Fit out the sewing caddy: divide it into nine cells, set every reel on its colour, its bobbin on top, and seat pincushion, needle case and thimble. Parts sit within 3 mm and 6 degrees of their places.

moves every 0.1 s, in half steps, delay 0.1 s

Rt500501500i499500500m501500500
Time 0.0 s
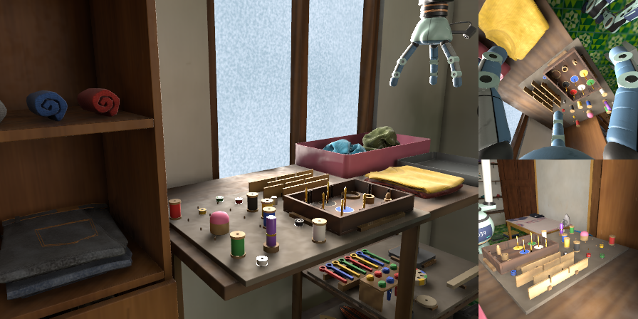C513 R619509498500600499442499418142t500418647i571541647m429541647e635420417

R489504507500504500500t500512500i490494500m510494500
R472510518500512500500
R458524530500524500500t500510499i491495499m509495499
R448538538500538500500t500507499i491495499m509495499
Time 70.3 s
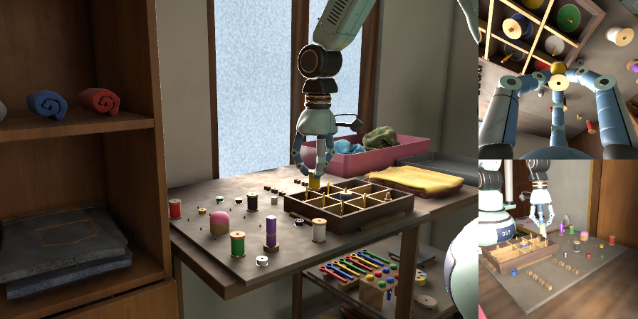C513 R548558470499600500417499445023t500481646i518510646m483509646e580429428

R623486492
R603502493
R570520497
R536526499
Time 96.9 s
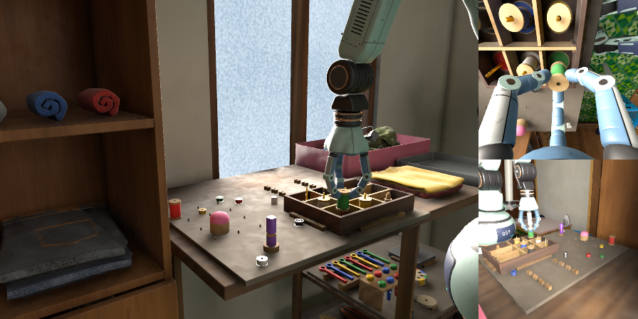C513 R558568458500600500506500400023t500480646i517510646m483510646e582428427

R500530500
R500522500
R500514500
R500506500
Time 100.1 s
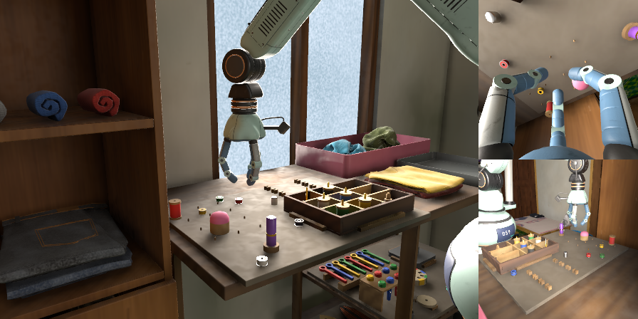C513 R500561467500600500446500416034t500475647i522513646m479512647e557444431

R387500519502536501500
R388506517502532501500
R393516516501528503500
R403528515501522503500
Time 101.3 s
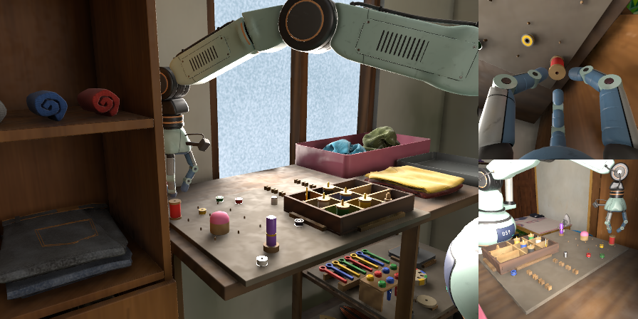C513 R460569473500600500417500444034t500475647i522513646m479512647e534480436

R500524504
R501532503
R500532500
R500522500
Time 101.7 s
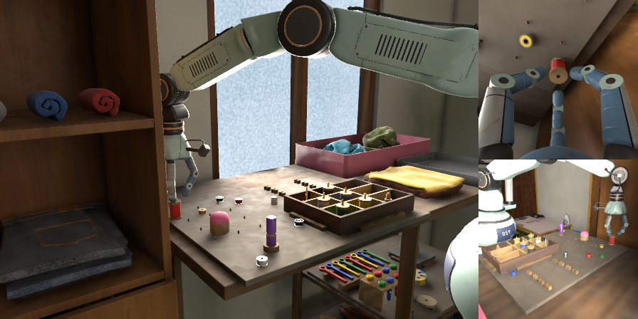C513 R460574474500600500417500444039t500472647i524514646m476514647e533482437

R500512500
hold
R500502500
hold
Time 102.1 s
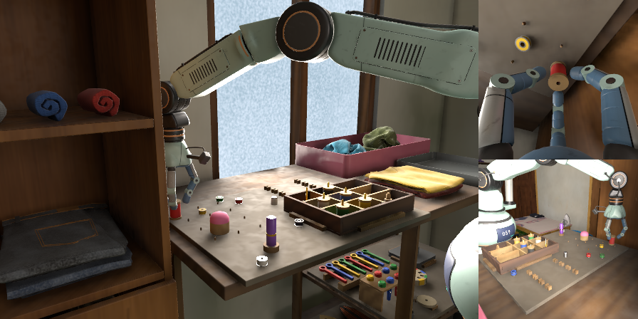C513 R460577474500600500417500444040t500472647i524514646m476514647e533484437

hold
Rt500506500i496498500m505497500
hold
Rt500506500i496498500m505497500
Rt500506500i496498500m505497500
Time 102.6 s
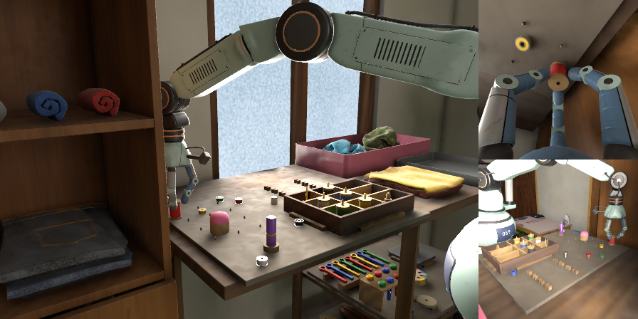C513 R460577474500600500417500444031t500477647i521512646m480512647e533484437

Rt500505500i496498500m505497500
Rt500506500i496497501m505497500
Rt500503499i497498499m504498498
Rt500507497i492495496m509495495
Rt500510494i487492492m514491491
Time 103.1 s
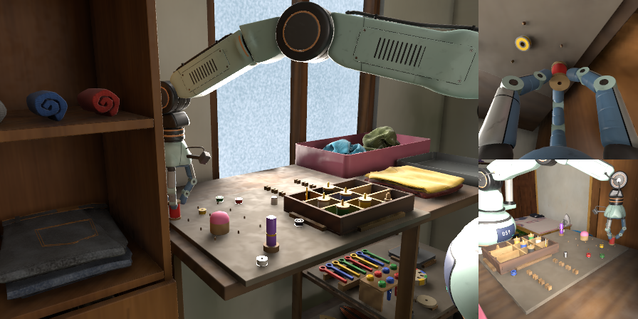C513 R460577474500600500417500444025t500481648i519511648m482510648e533484437

Rt500511494i486492492m515491491
R504488500i487493493m514491492
R515466502i487494494m514492493
R542452505
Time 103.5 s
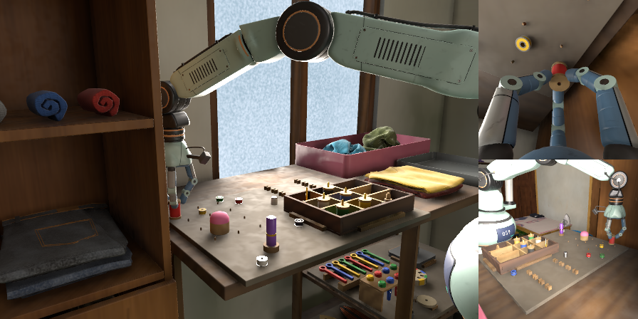C513 R460576474500600500417500444023t500482646i518510646m483510646e533483437

R577450508
R603458512
R613466511
R617472512
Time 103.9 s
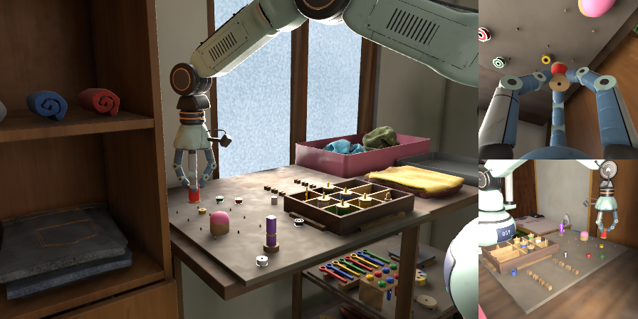C513 R475567476499600500417499444023t500482646i518510646m483510646e543464437

R617474512
R617476512
R616476511
R616476511
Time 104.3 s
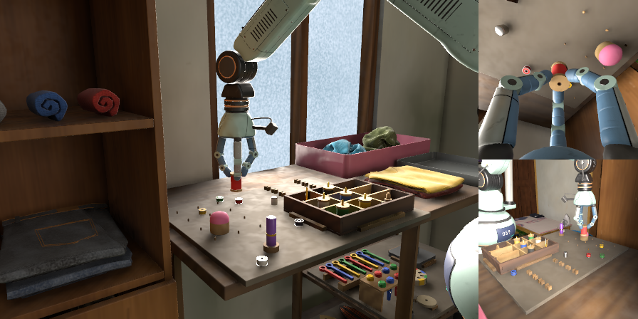C513 R501561478499600500417499444023t500482646i518510646m483510646e558446436

R617478512
R616484514
R615492512
R592504510
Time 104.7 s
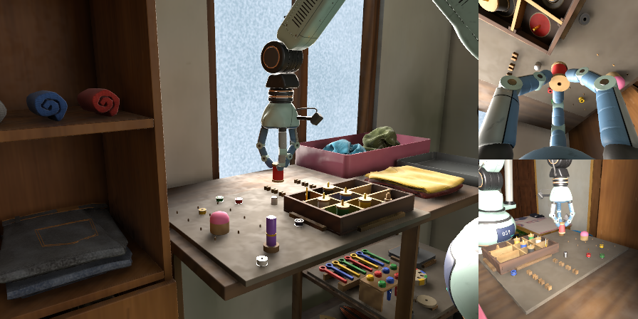C513 R527556480499600500417499444023t500482646i518510646m483510646e572435434

R561522508i486495494m514491493
R530526505
hold
R502502501
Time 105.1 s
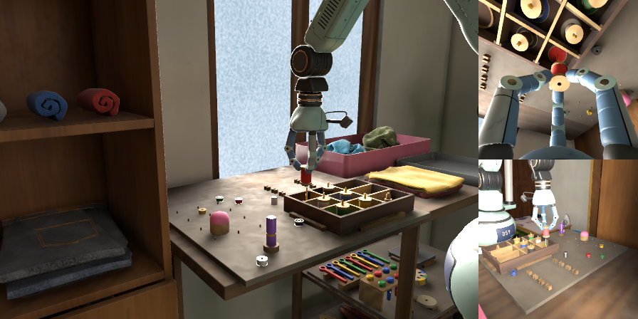C513 R542559482499600500417499444023t500482646i517511646m483510647e578433434

hold
hold
R502504501502500501500
R503506499t500510496i487493494
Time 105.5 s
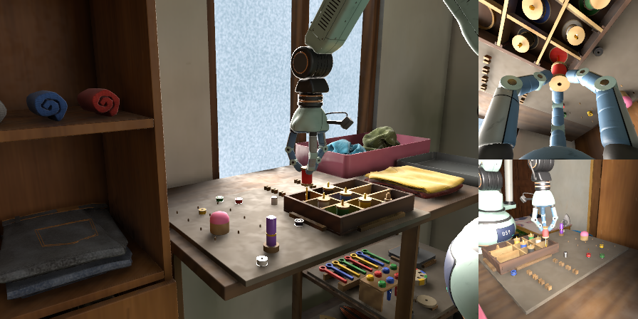C513 R542560482499600500417499444023t500482646i517511646m482509647e578433435

R503512499502500501500
R502520501
R500528500
R500534500
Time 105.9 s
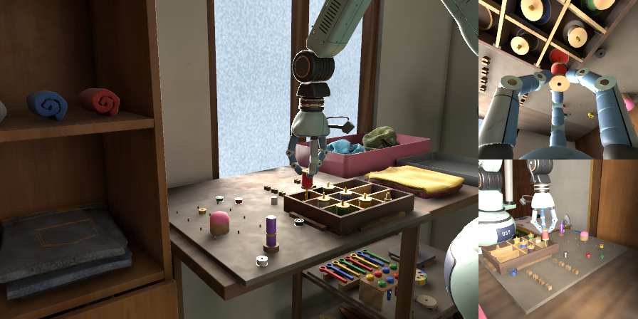C513 R543562482499600501417499444023t500482646i517511646m482509647e577434436

R500540500
R500542500
R501538498
R501530498i488493493m515493492
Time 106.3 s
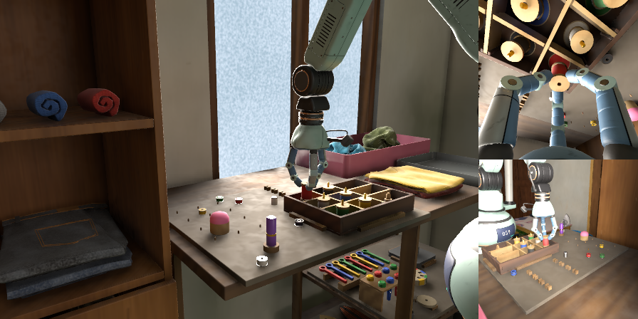C513 R543571482499600501417500444023t500482646i517511646m482509647e574438440

R501522498
R503514499
hold
R500502500
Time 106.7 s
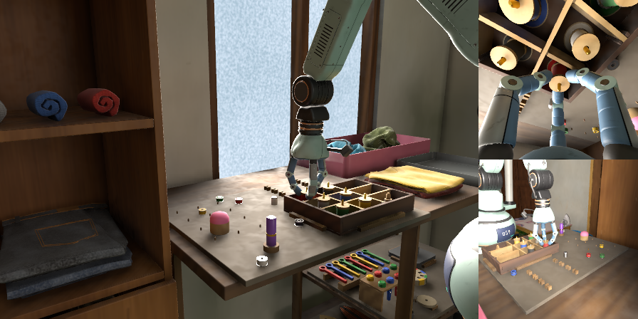C513 R543576482499600501417500444023t500482646i517511646m482510647e572440442

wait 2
Rt500507497i491494496m512494495
Rt500502499i497498499m504498499
Rt500499500i501501500m499500500
Rt500497500i503502500m497502500
Rt500496500i503502500m497502500
hold
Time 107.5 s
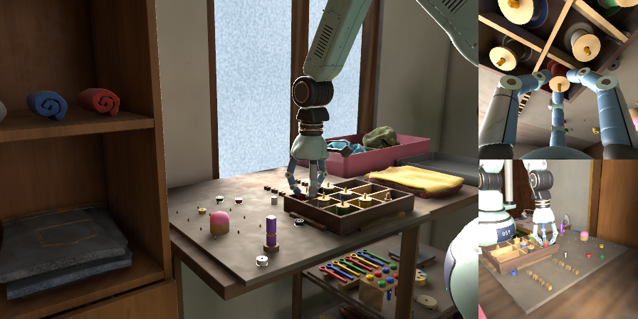C513 R543576482499600501417500444026t500481646i518512646m480511647e571440443

Ri503501500
hold
Ri504502501
hold
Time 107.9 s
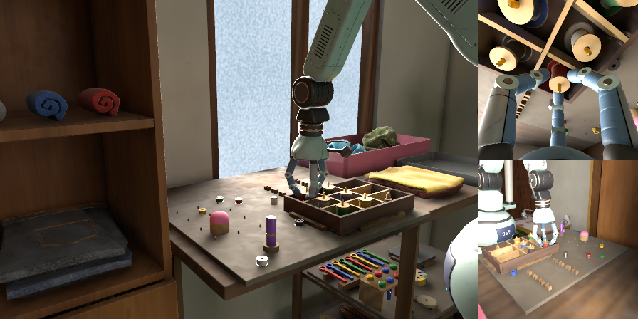C513 R543576482499600501417500444030t500478646i519512645m479512647e571441443

R500496500i504502501
R492474502500504500500i505502502
R477454507499512502500m499500500
R440462524499532502500t500498500i500499501
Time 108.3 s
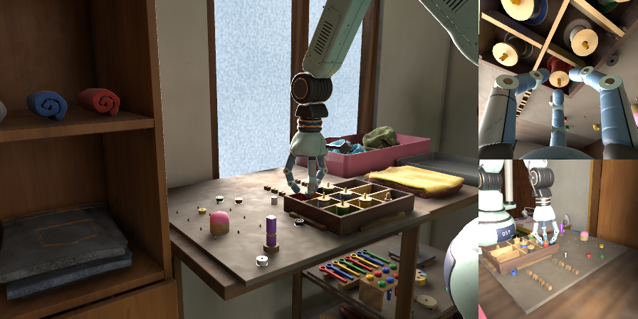C513 R541572482498600501415499447033t500478646i522514646m479512647e572439442

R405482540497554501500
R386500547497570501500t500498500
R382510546497576501500
R388520543497574501500
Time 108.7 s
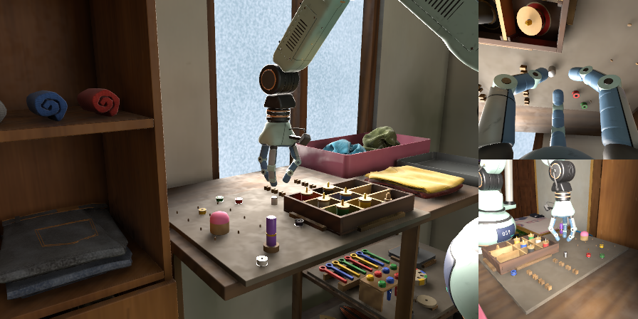C513 R521569491499600500401499487034t500476646i522513647m478512647e566445443

R395528540500568500500
R419536532500548500500
R452538520499526502500
R479526508501512503500
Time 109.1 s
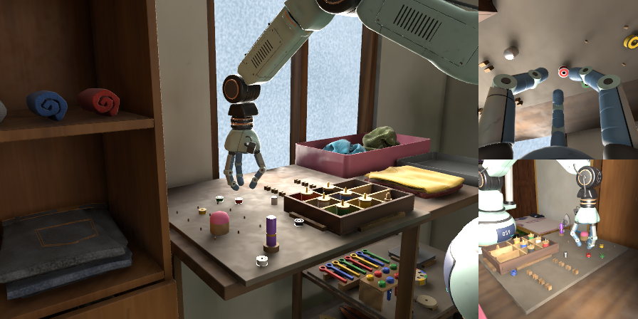C513 R501576499501600499404501529034t500475646i522513647m478512647e553462449

hold
R500500500
hold
R501502503i499499500m502499500
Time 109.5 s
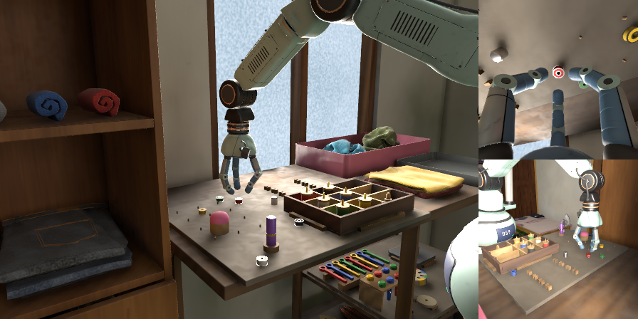C513 R499578499500600500405500532034t500475646i522513647m478512647e551465451

R501512503t500504499i495497498m506497498
R500524504t500500501i500499500m501500500
R498530503t500501500i500500501
R499530502i501501501
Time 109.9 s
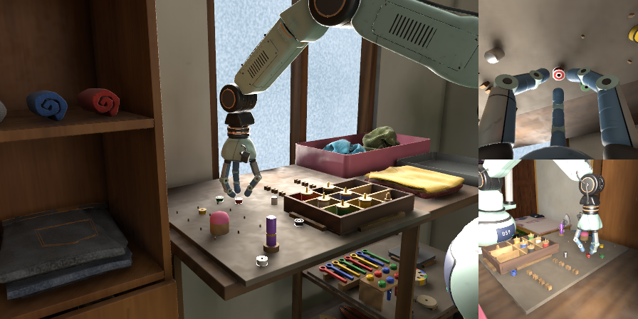C513 R499581500500600500405500532029t500477647i520511646m481511646e551467451

R500522500
R500512500
hold
hold
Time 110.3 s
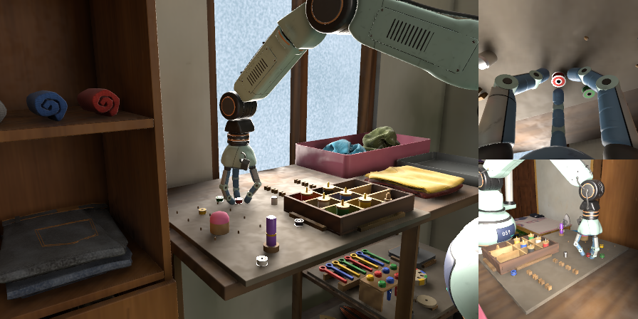C513 R499585500500600500405500532031t500477646i520512647m480512647e550470453

hold
Rt500504500i496497500m504497500
hold
Rt500504500i495497500m505497500
Rt500504501i495497500m505497500
Rt500504501i495497500m505497500
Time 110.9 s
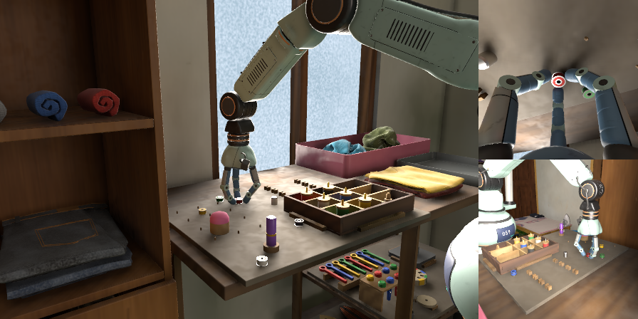C513 R499585500500600500405500532023t500481646i517510647m483509647e550470453

Rt500505500i495497500m505497500
Rt500502499i497498499m502499499
Rt500505497i493496496m506497496
Rt500508496i489494494m510494494
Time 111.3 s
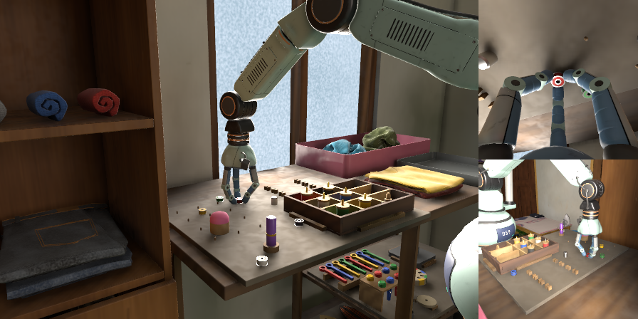C513 R499585500499600500405499532017t500483648i515509648m486508648e550470452

Rt500510495i488493493m512493493
R504490498
R509470496t500509496
R528452489500502500500
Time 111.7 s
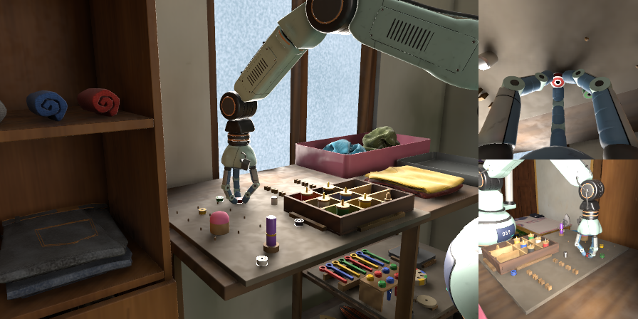C513 R499584500500600500405500532015t500484646i513508647m487508646e550470452

R554446477500504500500
R575448467500506500500
R587452462500508500500
R593458461499510497500
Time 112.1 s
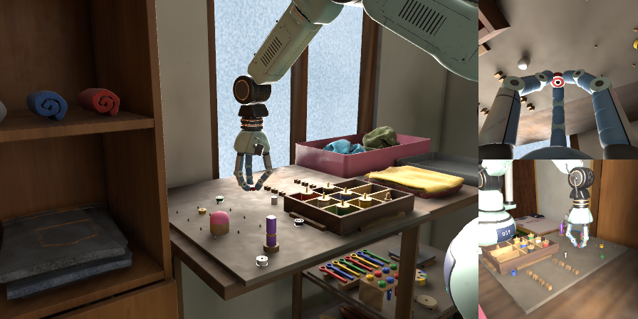C513 R510573495499600501406499535015t500484646i513508647m487508646e558455448

R595462460499510497500
R595470460498508499500
R593480461498508499500
R575496471
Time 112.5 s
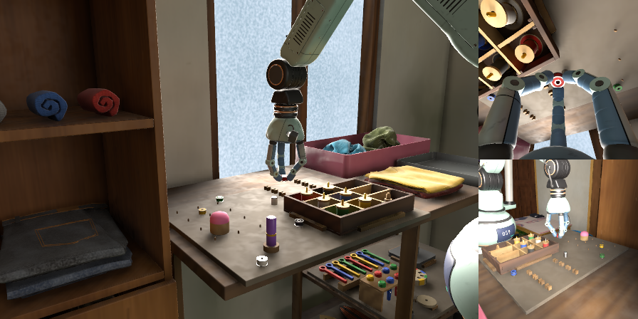C513 R531565486499600501409499541015t500484646i513508647m487508646e570440440

R547516482499504497500
R522522490m510493495
hold
hold
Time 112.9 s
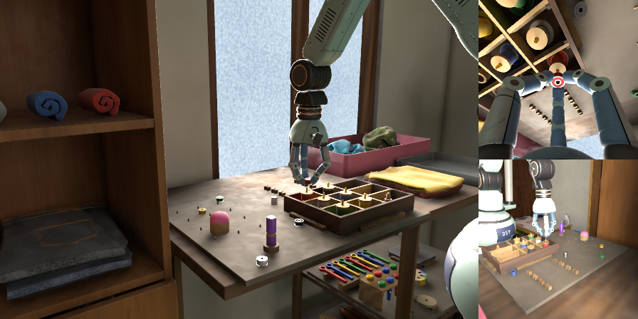C513 R542567482500600501410500544015t500484646i513508647m487508646e575436438

R500500500
hold
R500502500
R497504501
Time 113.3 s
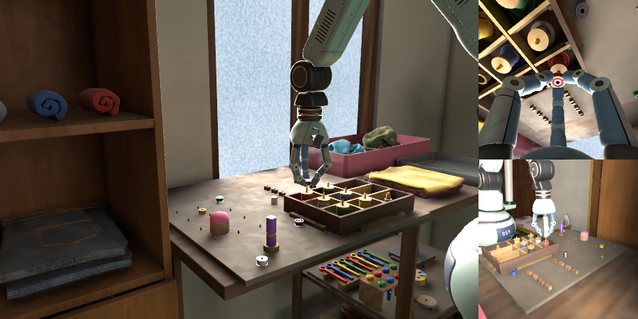C513 R542567482500600500410500544015t500484647i513508647m487507647e574436438

R497508501
R499512502
R500516500
R500518500
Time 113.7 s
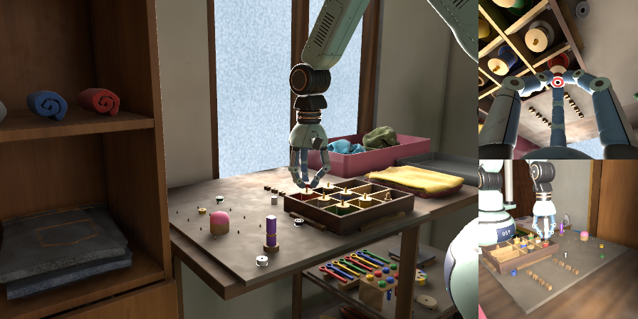C513 R542569482500600500410500544015t500484647i513508647m487507647e574437439

R500516500i490492494m511492494
R500510500
R500506500
hold
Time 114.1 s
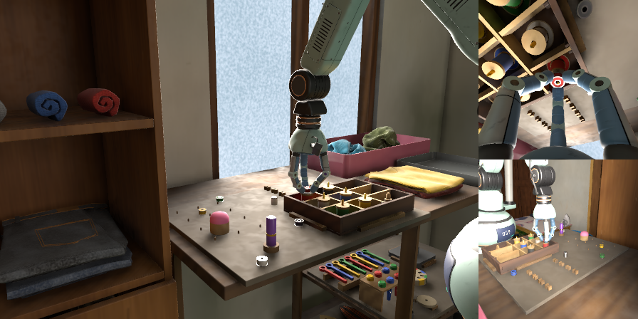C513 R542572482500600500410500544015t500484647i513508647m487507647e572439441

hold
Rt500507497i492495496m508495496
Rt500502499i497498499m503498499
Rt500499500i501500500m499500500
Rt500497500i503501500m497501500
Rt500495500i504502500m496502500
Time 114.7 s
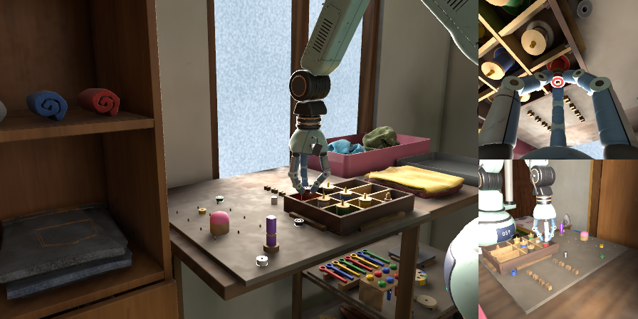C513 R542572482500600500410500544017t500483647i514508647m486508647e572439441

Rt500494500i505503500m495503500
Rt500497500
Ri502501500m498502500
hold
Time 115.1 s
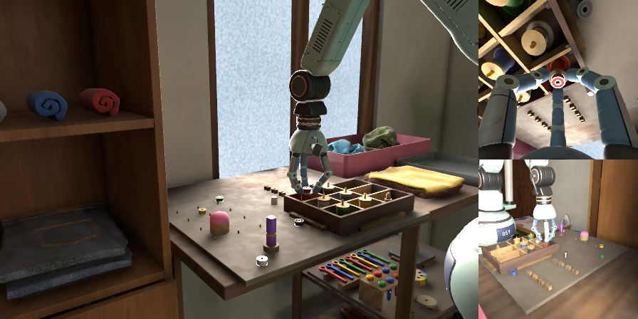C513 R542572482500600500410500544028t500477647i519511647m481510647e572439441

hold
R500494500
R496474500500502500500
R484456499500506500500
R450458497500520500500
